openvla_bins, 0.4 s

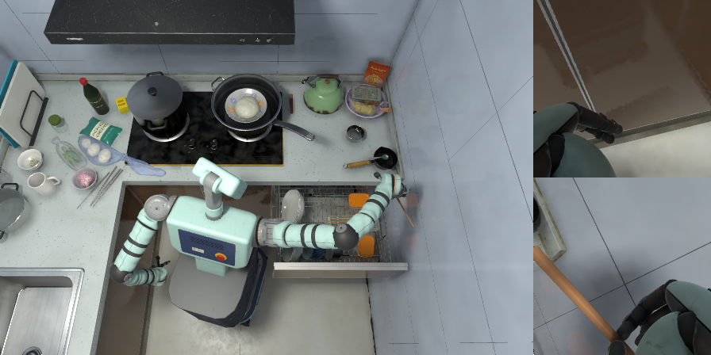R 545 84 1509, -3 54 84, 95 -25 19, 0, tips 15 31 90, 15 47 91, 6 37 57. L -562 465 1908, 26 -18 95, 88 -35 -31, 81, tips 13 10 103, 18 -89 104, 3 -89 105. Base. Camera 2390, 0 -42 -91

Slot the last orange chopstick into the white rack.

109 138 175 116 107 113 0 128 128 128 128 128 128 128 128 128 128 128 128 128 128 128 255 128 128 128 128 128 128 128 128 128 128 128 128
